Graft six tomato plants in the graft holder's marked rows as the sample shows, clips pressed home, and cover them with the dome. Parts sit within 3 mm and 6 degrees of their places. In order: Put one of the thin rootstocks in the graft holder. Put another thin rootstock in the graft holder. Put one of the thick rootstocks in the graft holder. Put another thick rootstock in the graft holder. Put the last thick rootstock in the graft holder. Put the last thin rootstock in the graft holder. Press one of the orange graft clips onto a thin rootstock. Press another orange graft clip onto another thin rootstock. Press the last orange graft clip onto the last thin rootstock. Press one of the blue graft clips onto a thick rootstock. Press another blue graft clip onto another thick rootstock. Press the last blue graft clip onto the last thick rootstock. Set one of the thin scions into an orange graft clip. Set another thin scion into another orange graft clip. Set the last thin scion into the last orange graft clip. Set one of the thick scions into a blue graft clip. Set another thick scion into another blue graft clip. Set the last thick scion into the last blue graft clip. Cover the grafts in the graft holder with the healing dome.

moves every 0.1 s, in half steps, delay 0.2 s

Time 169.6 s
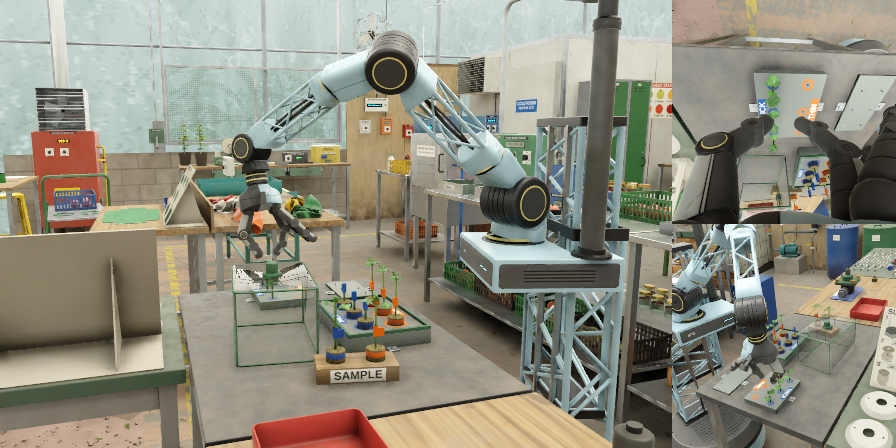C510 R451583636515597483594491531028t500473676i530625657m500524678r470622659e533464595

R496566502
R502554501
R501536498
R501520498
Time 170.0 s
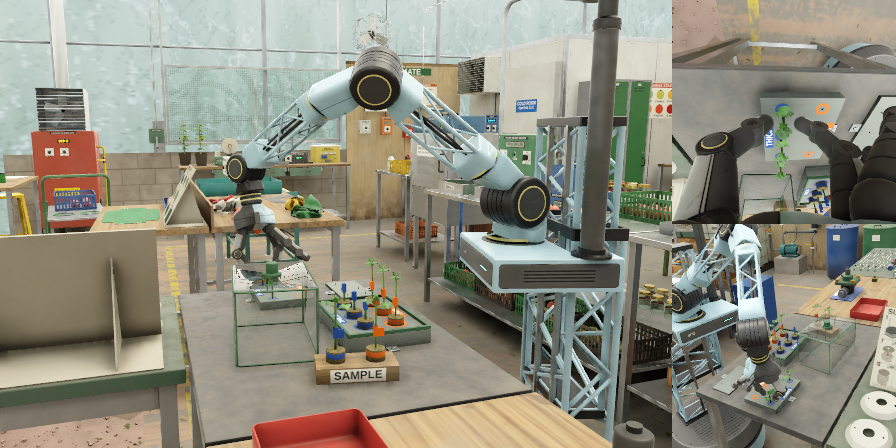C510 R448597638515597483595491531028t500473676i530625657m500524678r470622659e524472597

hold
hold
hold
R500500500
